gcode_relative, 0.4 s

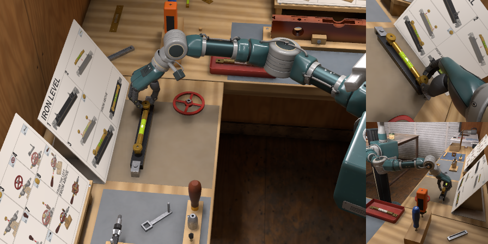R 747 -28 68, 1 0 -100, 73 69 0, 20, tips 16 29 124, 24 66 125, 6 63 125, -10 42 56, -22 42 51. Base. Camera 29 1102 1426, 31 -60 -74, -89 -45 -1

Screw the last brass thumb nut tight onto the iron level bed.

G91 G1 X0.6 Y0.0 Z-4.7 A0.0 B0.0 C0.0 S5.3
